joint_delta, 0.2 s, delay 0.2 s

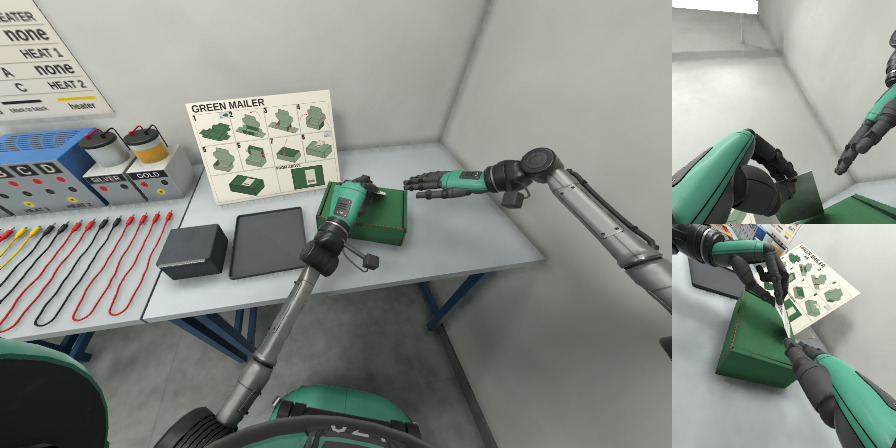R joints 52 42 -40 79 89 -65 -48, 586 -189 86, 7 15 -99, 46 87 16, 30, tips 55 104 74, 27 144 97, 4 153 102, -17 145 97, -40 123 85. L joints 5 -4 -19 102 133 -3 -129, 571 -10 142, 83 -40 -39, -41 3 -91, 0, tips 15 -40 123, 24 -50 125, 6 -52 126, -10 -43 56, -22 -42 51. Torso joints 257. Base. Head 8 42. Camera 130 12 508, 66 10 -75, 14 -99 -2

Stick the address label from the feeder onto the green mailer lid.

R502493496501493504507499t501501500i500500500m500500500r500500500l501499501 L472463519495491478493500t502489496i498507497m500506497r500500500l500500500 B500500500
